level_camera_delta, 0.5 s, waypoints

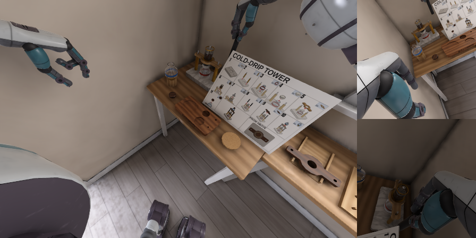R 270 241 612, -2 100 -2, -31 1 95, 10, tips 22 43 153, 30 71 154, 6 77 155. L -354 262 347, 0 100 0, -66 0 -75, 22, tips 21 -29 154, 22 -87 155, 9 -55 93. Base. Camera 555, 0 83 55, 100 0 0

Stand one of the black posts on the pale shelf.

R457506539501500500490t500515495i500494498m501490496 L500500500500500500499t501500500i501500500m500500500 B500500500
